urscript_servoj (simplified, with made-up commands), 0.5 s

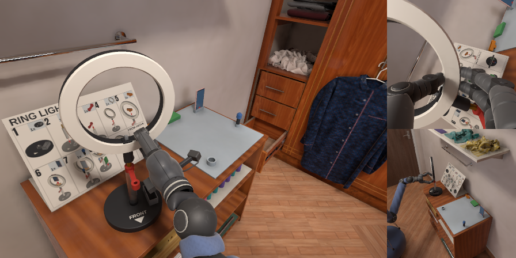R joints 17 -6 -48 112 70 -25 128, 812 48 261, 98 -20 -2, -10 -36 -93, 23, tips 0 -23 175, 15 22 177, -15 24 178. Torso joints 637. Base. Camera 396 278 617, 60 -58 -56, -66 -75 7
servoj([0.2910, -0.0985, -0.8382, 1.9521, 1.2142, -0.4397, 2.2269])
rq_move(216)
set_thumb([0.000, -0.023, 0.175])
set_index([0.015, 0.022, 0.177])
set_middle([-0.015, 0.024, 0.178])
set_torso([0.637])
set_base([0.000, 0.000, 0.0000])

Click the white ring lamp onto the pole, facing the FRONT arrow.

servoj([0.2791, -0.0903, -0.8392, 1.9407, 1.2020, -0.4286, 2.2540])
rq_move(241)
set_thumb([0.000, 0.010, 0.158])
set_index([0.015, -0.004, 0.166])
set_middle([-0.015, -0.007, 0.165])
set_base([0.000, 0.000, -0.0003])
